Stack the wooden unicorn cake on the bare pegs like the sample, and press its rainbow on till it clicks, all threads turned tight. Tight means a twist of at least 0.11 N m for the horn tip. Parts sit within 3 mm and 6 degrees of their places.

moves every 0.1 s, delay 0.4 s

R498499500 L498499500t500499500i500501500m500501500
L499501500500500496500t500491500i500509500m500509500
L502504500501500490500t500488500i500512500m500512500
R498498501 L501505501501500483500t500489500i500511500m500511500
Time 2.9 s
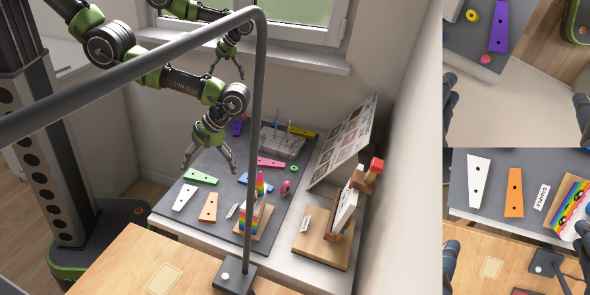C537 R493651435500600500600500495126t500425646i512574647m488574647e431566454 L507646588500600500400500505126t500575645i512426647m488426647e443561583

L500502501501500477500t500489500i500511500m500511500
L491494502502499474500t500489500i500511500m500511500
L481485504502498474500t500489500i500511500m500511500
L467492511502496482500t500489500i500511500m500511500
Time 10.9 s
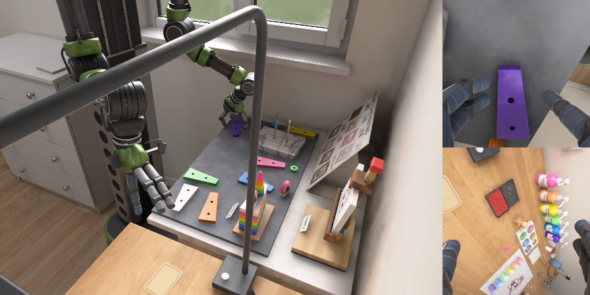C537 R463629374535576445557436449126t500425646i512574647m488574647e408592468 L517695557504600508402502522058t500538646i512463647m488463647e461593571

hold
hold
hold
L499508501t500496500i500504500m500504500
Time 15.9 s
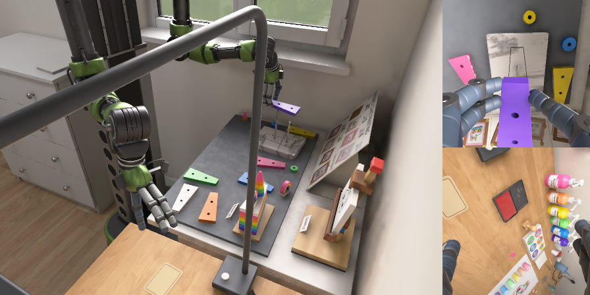C537 R463644374535576445557436449126t500425646i512574647m488574647e408606468 L554655543506600493560502580026t500521643i512478645m488477646e463608572

L497504501495496497500
L497507501
L498509501498498498500
L499509501
L499509501
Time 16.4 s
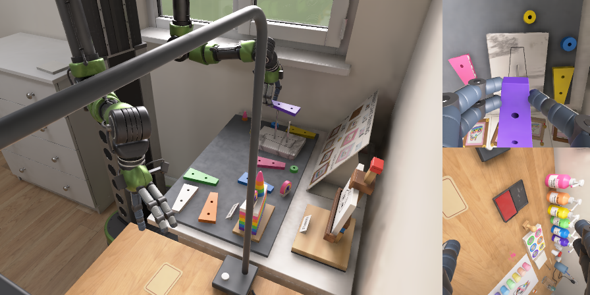C537 R463644374535576445557436449126t500425646i512574647m488574647e408606468 L554655543506600492560503580026t500521643i512478645m488477646e463608572

L500508500
L500506500
hold
L499501501
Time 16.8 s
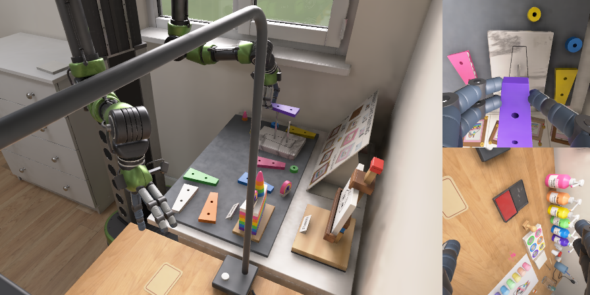C537 R463644374535576445557436449126t500425646i512574647m488574647e408606468 L553658544509599489557504582026t500521643i512478645m488477646e461608573

hold
hold
hold
L499506501
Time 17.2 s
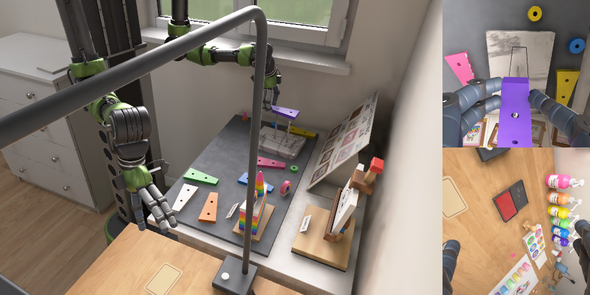C537 R463644374535576445557436449126t500425646i512574647m488574647e408606468 L553661543509599489557504582026t500521643i512478645m488477646e461608573

L499512501
L499516501
L499515501
L499513501
L499511501
hold
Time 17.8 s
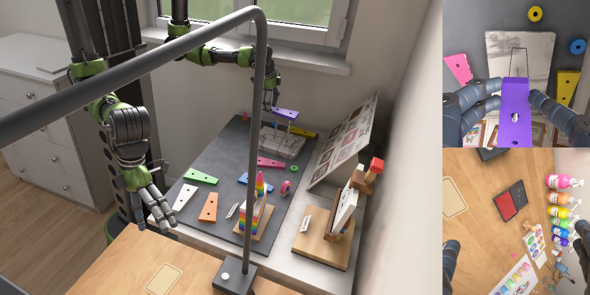C537 R463644374535576445557436449126t500425646i512574647m488574647e408606468 L553663544509599489557504582026t500521643i512478645m488477646e461608573

L499503501
hold
hold
hold
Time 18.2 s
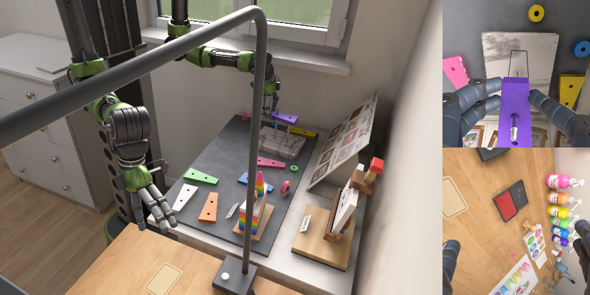C537 R463644374535576445557436449126t500425646i512574647m488574647e408606468 L553668544509599489557504582026t500521643i512478645m488477646e461608573

hold
L500513500
L500528500
L499543501
L499549501t500479492i500518493m500521492
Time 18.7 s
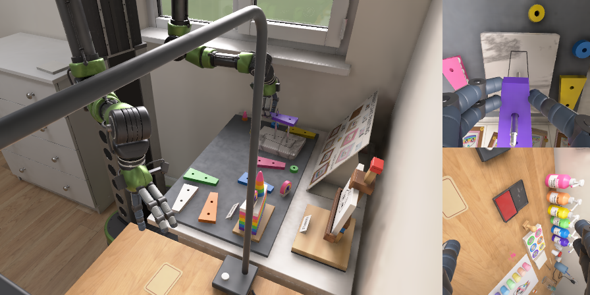C537 R463644374535576445557436449126t500425646i512574647m488574647e408606468 L553669544509599489557504582026t500521643i512478645m488477646e461608573

L499547501t500476490i500521492m500523490
L499540500t500473488i500523491m500526489
L499527500t500471487i500524491m500527489
L499515500i500524490
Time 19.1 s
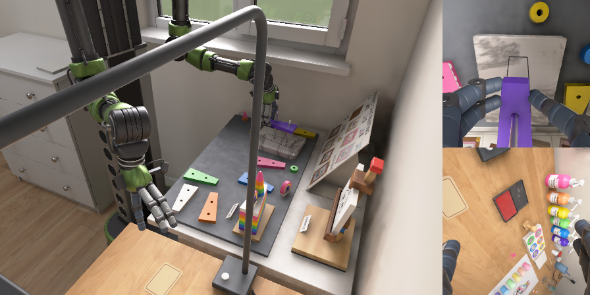C537 R463644374535576445557436449126t500425646i512574647m488574647e408606468 L553680544509599489557504582026t500521643i512478645m488477645e462608573

L499506501
L499502501t500476490i500520492m500523491
Lt500481493i500516494m500519493
hold
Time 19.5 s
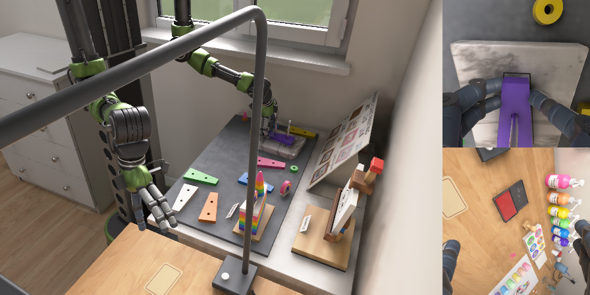C537 R463644374535576445558436449126t500425646i512574647m488574647e408606468 L553693543509599489557504582026t500521643i512479645m488478645e465608571

Lt500477491i500519493m500522491
Lt500481493i500516495m500518494
L499501501t500494498i500505498m500506498
Lt500501500i500499500m500499500
Lt500502500i500498500m500498500
Lt500503500i500497500m500497500
L499500501t500504500i500496500m500496500
L499496500t500515501i500485501m500488500
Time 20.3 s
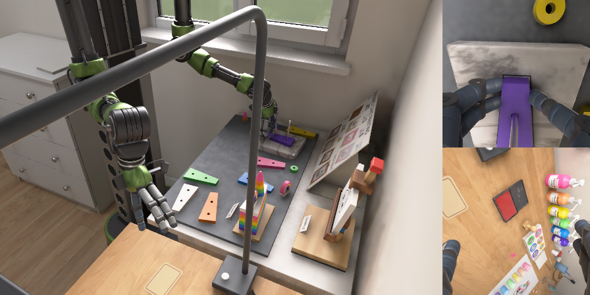C537 R463644374535576445557436449126t500425646i512574647m488574647e408606468 L553694543509599489557504582026t500521644i512478645m488477646e465608571

L495483496t500527502i500475501m500481501
L488470489500499501500t500523501i500481501
L472471473501498501500t500511500i500490500
L457480458502497502500t500501500i500498500
L449491446502496503500
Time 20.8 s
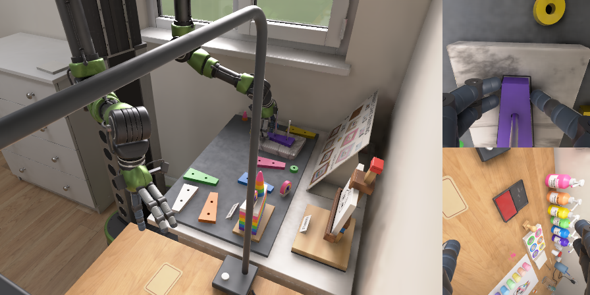C537 R463644374535576445557436449126t500425646i512574647m488574647e408606468 L553694543509599489557504582038t500527644i512473645m488471646e465608571

L450498439501496503500
L459503432501496503500
L469507427501497503500
L483510422502497503500
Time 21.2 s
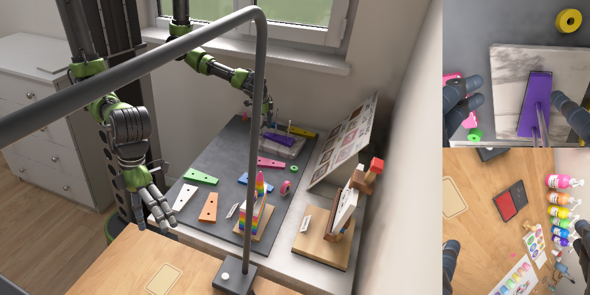C537 R463644374535576445557436449126t500425646i512574647m488574647e408606468 L545685535508599491555503583075t500547645i512455646m488456647e462608574

L494512421502496504500
L502512425
L505511434501497503500
L505513452500498502500
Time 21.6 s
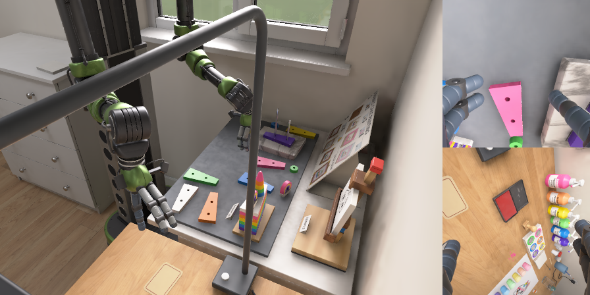C537 R463644374535576445557436449126t500425646i512574647m488574647e408606468 L529686511506600493551503586074t500546645i512455646m488455647e470608569

L503515469
L501511486
hold
hold
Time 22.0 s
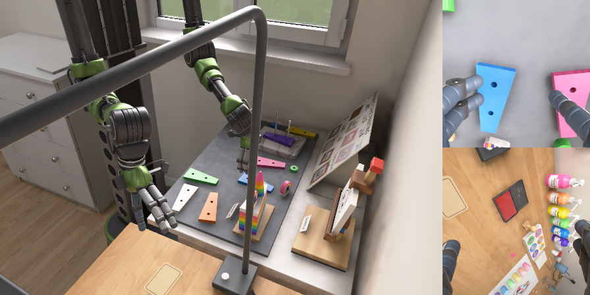C537 R463644374535576445558436449126t500425646i512574647m488574647e408606468 L528690484503600496547502588074t500546645i512455646m488455647e482604544

hold
L500500501
hold
hold
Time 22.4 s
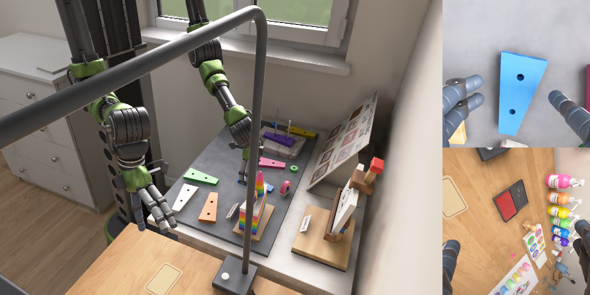C537 R463644374535576445557436449126t500425646i512574647m488574647e408606468 L529695476502600496546502589074t500546645i512455646m488455647e487599532

L501500502500499500500t500495500i500505500m500504500
L502502503m500505500
L502508503t500495500i500505500
L501513502t500495500i500505500m500505500
L500515501t500495500i500505500m500505500
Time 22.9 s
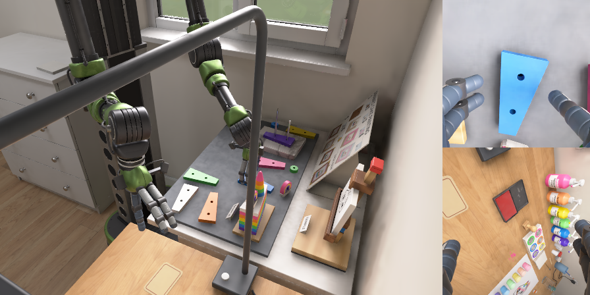C537 R463644374535576445557436449126t500425646i512574647m488574647e408606468 L529695476502600496547503588074t500546645i512455646m488455647e487599532

L499513501t500495500i500505500m500505500
Lt500491499i500507499m500507499
L499503501500500500500t500499500i500502500m500502500
Lt500489498i500508499m500508499
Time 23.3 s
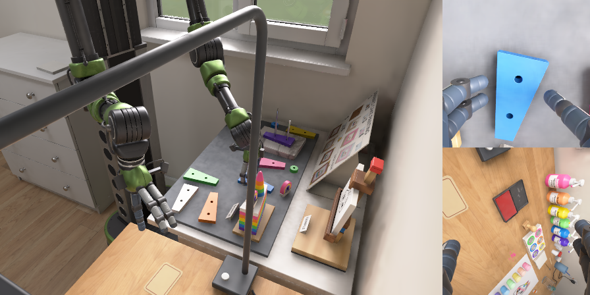C537 R463644374535576445557436449126t500425646i512574647m488574647e408606468 L530698476502600496546503589062t500540645i512461646m488461647e488598531

Lt500500501i500499501m500499501
hold
Lt500503501m500496500
Lt500497501i500504500m500504500
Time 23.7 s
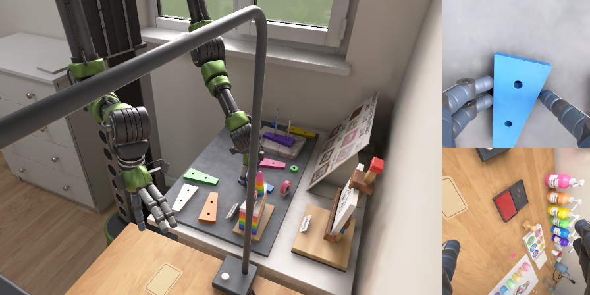C537 R463644374535576445557436449126t500425646i512574647m488574647e408606468 L530701476502600497546502589053t500536645i512466646m488466646e490597528

L500501502t500496499i500504499m500505499
Lt500484496i500513497m500513497
Lt500471490i500521494m500522494
Lt500464485i500527491m500527491
